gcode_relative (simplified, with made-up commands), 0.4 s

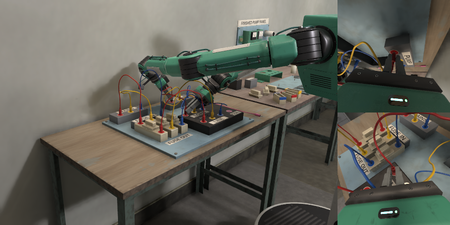R 500 403 69, 24 71 -66, 95 -32 0, 11. L 709 352 64, -19 -54 -82, 94 -34 1, 11. Base. Camera -567 1284 558, 76 -55 -34, -58 -81 2

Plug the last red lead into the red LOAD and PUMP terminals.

T1 G91 G1 X-0.6 Y-0.5 Z-17.1 A0.0 B0.0 C0.0 S0.0
T2 G91 G1 X-0.5 Y0.0 Z-17.1 A0.0 B0.0 C0.0 S0.1
